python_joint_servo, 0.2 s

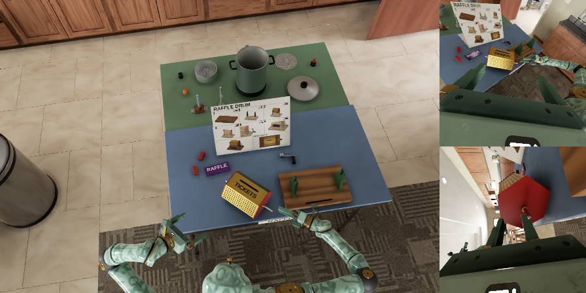R joints 71 88 -79 109 4 38 -52, 536 -315 124, 60 79 -14, 7 -22 -97, 36. L joints 113 42 -32 127 -116 103 14, 420 90 444, 50 -72 -48, -77 -63 14, 110. Torso joints 173. Base. Camera 12 -10 1758, 49 -3 -87, -13 -99 -4
right.servo_j([1.233, 1.542, -1.378, 1.904, 0.067, 0.660, -0.915])
right.gripper.move(0.036)
left.servo_j([1.964, 0.726, -0.553, 2.223, -2.017, 1.804, 0.249])
left.gripper.move(0.110)
torso.move(0.173)
base.move(0.000, 0.000, 0.000)

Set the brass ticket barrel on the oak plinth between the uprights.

right.servo_j([1.158, 1.548, -1.408, 1.947, 0.373, 0.678, -1.159])
